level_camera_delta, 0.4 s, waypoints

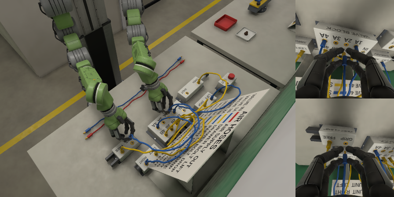R -104 818 362, 35 90 -26, 61 -1 80, 4, tips 18 -10 146, 18 10 147, -18 12 147, -18 -12 147. L 72 817 493, 37 90 -24, 55 -1 83, 4, tips 18 10 147, 18 -10 147, -18 -12 147, -18 12 147. Base. Camera 939, -1 83 56, 100 1 0

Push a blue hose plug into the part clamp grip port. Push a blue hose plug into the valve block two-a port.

R501509501498500499501t500500500i500500500m500471484r500527485 L502510501498500499499t500501500i500500500m500529485r500471484 B500500500
